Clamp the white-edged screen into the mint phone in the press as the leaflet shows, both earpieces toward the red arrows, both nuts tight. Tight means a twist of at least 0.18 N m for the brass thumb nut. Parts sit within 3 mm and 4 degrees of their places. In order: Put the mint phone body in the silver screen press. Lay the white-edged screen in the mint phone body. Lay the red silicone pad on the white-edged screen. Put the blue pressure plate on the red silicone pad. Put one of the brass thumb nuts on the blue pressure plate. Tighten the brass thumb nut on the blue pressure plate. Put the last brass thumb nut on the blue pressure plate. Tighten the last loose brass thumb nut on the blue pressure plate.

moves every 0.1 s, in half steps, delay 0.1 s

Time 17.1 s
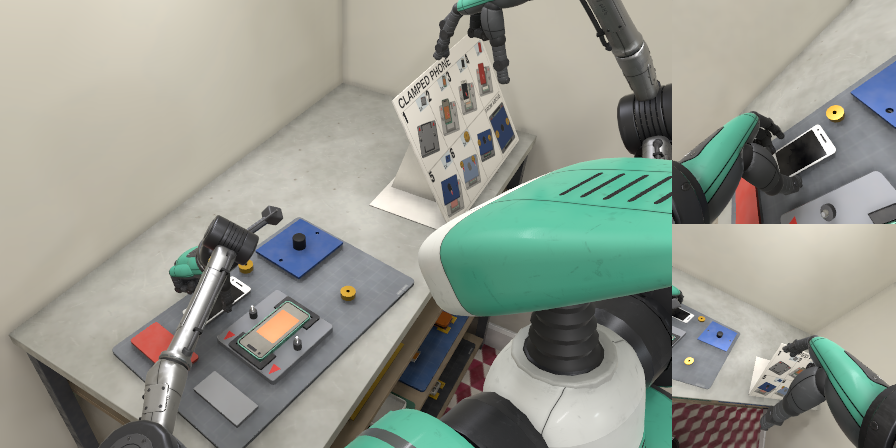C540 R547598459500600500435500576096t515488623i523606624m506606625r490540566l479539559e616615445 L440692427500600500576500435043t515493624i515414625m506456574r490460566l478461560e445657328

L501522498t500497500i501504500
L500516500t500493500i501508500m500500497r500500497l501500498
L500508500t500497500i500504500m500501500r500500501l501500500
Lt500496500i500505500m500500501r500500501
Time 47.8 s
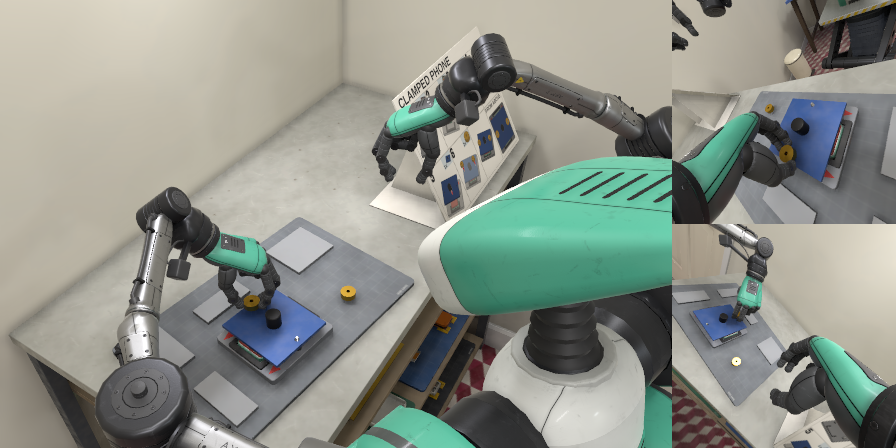C540 R524638444499600501404499529034t515522624i524571625m506572625r490541566l479539560e622628448 L459687419501600500401501484021t516471624i524435625m506435625r490457556l478458551e447641337

hold
L500500500499500502500t500494499i499503499m500503499
Lt500498500i500501500m500501500
Lt500501500i500499500m500499500
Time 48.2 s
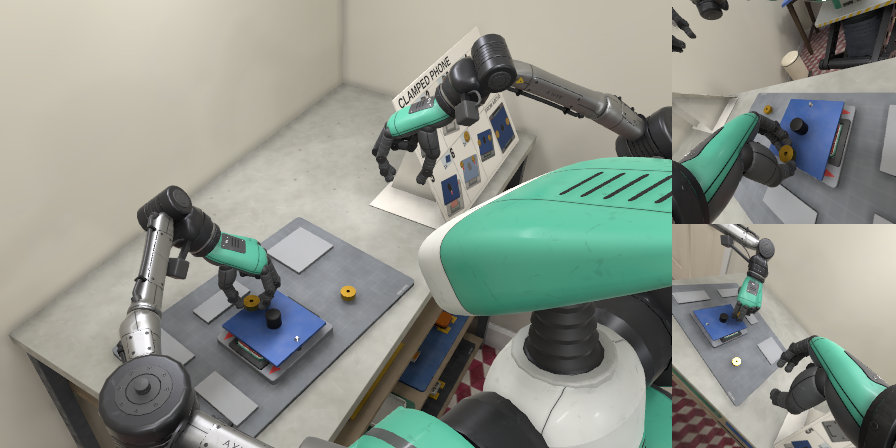C540 R524638444499600501404499529034t515522624i524571625m506572625r490541566l479539560e622628448 L459687419500600500401500485021t515471624i524435625m506435625r490457556l478458551e447641338

Lt500501500i500498500m500498500
L498500499500486500500t500502500i500497500m500498500
L498500499499444502500t500502500i500497500m500497500
L499498497499404502500t500503500i500497500m500497500e466490409
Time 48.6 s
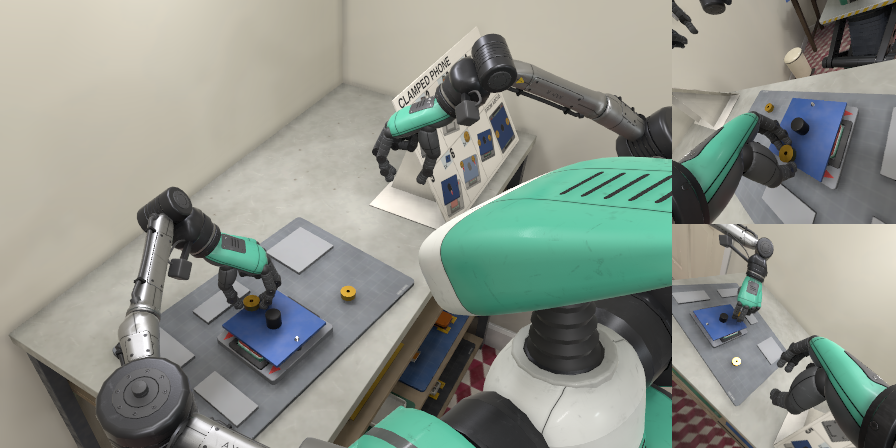C540 R524638444499600501404499529034t515522624i524571625m506572625r490541566l479539560e622628448 L459687419500600499403499476026t515473624i524432625m506433625r490457556l478458551e447641337

L501496496502388501500r500501502l500501501
L502498497503390499500r500502506l501502505e481474411
L503496499503398499500t500501500m500499500r500501504l500501504
L503498499503404499500r500503504l500501503
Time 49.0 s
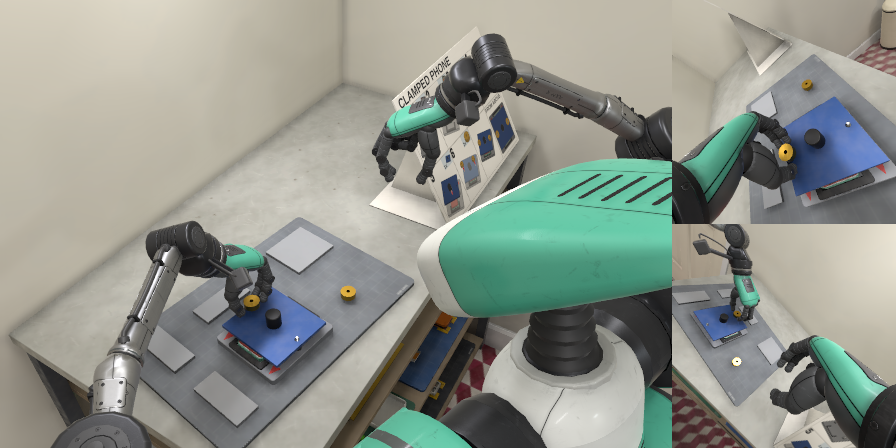C540 R524637444499600501404498529034t515522624i524571625m506572625r490541566l479539560e622629448 L459687418499600498449498414031t515476624i524430625m506430625r490458559l478460554e442638318

L503498499503408499500r500502504l501502503
L503498499502412501500l501502503
L503498499502412501500
L502500501499406502500r500500502l500500502
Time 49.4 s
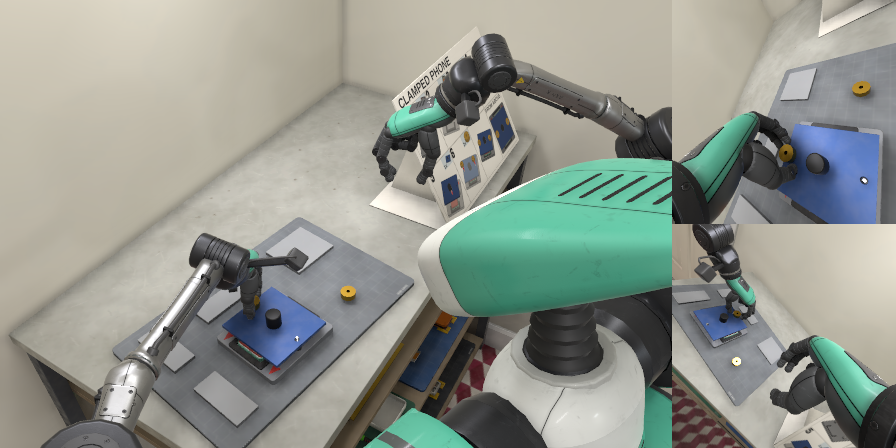C540 R524638444499600501404499529034t515522624i524571625m506572625r490541566l479539560e622628448 L460687418500600499513499401031t515476624i524430625m506430625r490461564l479462557e442632312

L502500501499400502500
L502498501501392503500r500499501
L501498503501388503500r500499501l500499501e530476593
L501500503499386502500
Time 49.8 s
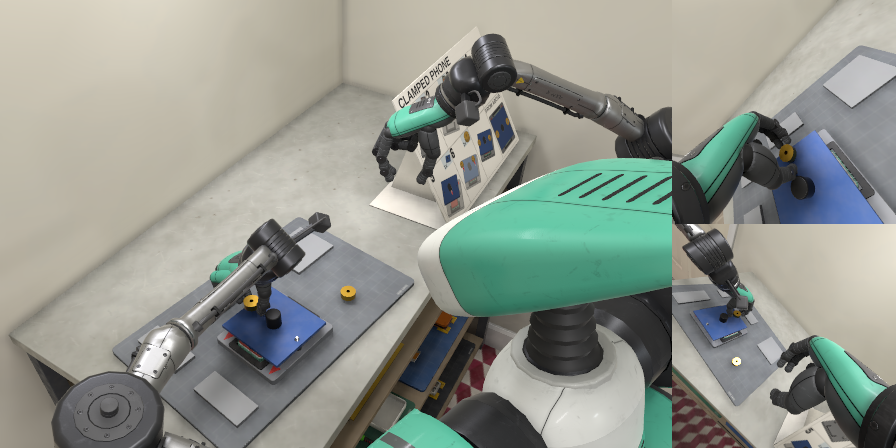C540 R524638444499600501404499529034t515522624i524571625m506572625r490541566l479539560e622628448 L460687418501600500578499438031t515476624i524430625m506430625r490460565l479462559e444628322

L502498501497386501500e543494599
L503500499497386501500e554486597
L502500501496386502500e570460591
L502498501496386502500e577456584
